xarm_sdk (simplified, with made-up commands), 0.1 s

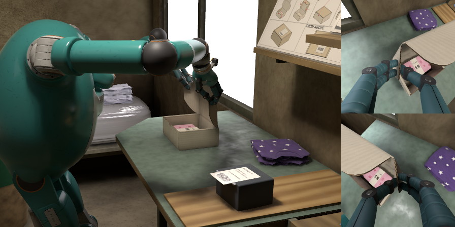R 536 -20 190, 31 47 -82, 76 -64 -9, 0, tips 0 -6 145, 12 7 146, -12 9 146. L 490 209 188, 48 -32 -82, -37 -92 13, 0, tips 0 7 144, 12 -6 146, -12 -7 145. Base. Camera 216 -1517 571, 11 96 -27, 99 -12 0
right.set_servo_cartesian([535.7, -20.4, 190.5, -174.0, -34.0, 46.5])
right.set_gripper_position(0)
right.move_thumb(0.0, -5.8, 144.9)
right.move_index(11.5, 7.0, 145.8)
right.move_middle(-11.5, 9.1, 145.8)
left.set_servo_cartesian([489.7, 208.7, 188.2, 170.6, -34.2, -16.9])
left.set_gripper_position(0)
left.move_thumb(0.0, 7.3, 144.3)
left.move_index(11.5, -6.5, 145.6)
left.move_middle(-11.5, -7.4, 145.1)
base.move(0.0, 0.0, 0.0)

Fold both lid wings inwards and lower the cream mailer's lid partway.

right.set_servo_cartesian([520.4, -11.5, 182.2, -164.4, -39.0, 29.2])
right.move_thumb(0.0, 18.5, 129.9)
right.move_index(11.5, -11.1, 136.7)
right.move_middle(-11.5, -10.8, 136.4)
left.set_servo_cartesian([479.5, 196.3, 180.1, 162.2, -39.3, -2.9])
left.move_thumb(0.0, -15.0, 131.1)
left.move_index(11.5, 11.9, 135.7)
left.move_middle(-11.5, 10.4, 136.4)
base.move(-0.1, 0.1, 0.0)
